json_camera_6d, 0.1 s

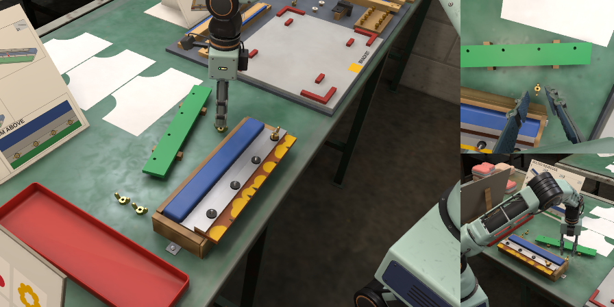R -20 -97 1008, -5 71 70, 4 -70 72, 40. Base. Camera 1520, 5 -71 -70
{"arm": {"position": [-0.020, -0.097, 1.008], "rotation": [-0.998, -0.064, -0.004, 0.042, -0.697, 0.716], "gripper": 0.040}, "base": [0.000, 0.000, 0.000]}

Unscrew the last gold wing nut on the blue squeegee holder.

{"arm": {"position": [-0.010, -0.124, 0.974], "rotation": [-0.984, -0.155, 0.089, 0.172, -0.682, 0.711], "gripper": 0.040}, "base": [0.000, 0.000, 0.000]}
